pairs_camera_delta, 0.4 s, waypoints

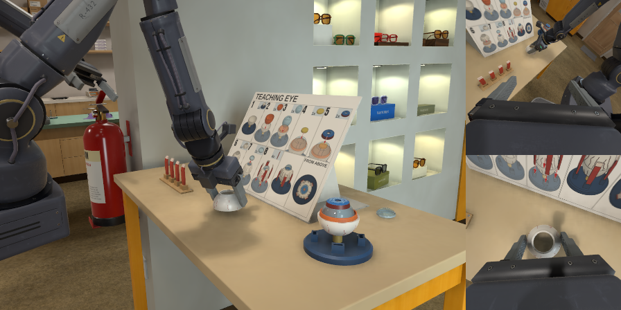R -10 103 869, 31 75 59, 83 9 -55, 70. L -359 -170 965, 66 64 -38, -42 -11 -90, 110. Base. Camera 1103, -3 -98 -22

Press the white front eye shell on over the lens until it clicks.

R: position x=+89 y=-50 z=-99 rotation rx=+0.7 ry=+22.7 rz=+5.3 grip=-13 | L: position x=+0 y=+0 z=-1 | base forward=+0 left=+0 turn_left=+0.0
